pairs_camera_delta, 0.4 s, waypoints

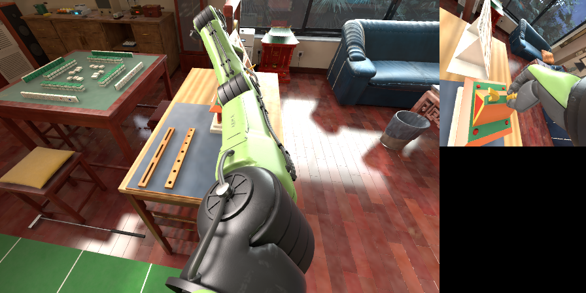R 51 -287 766, 14 77 62, 69 -52 50, 9, tips 15 35 124, 24 59 126, 5 59 126, -10 43 56. Base. Head -70 46. Camera 602, -1 -70 -72

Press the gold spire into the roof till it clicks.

position x=+0 y=+1 z=+1 rotation rx=+0.0 ry=-0.1 rz=+0.0 grip=+8 thumb thumb_x=+0 thumb_y=-5 thumb_z=+0 index index_x=-1 index_y=+5 index_z=+0 middle middle_x=+0 middle_y=+5 middle_z=+0 ring ring_x=+0 ring_y=+0 ring_z=+0 | head pan=+0.1 tilt=+0.0
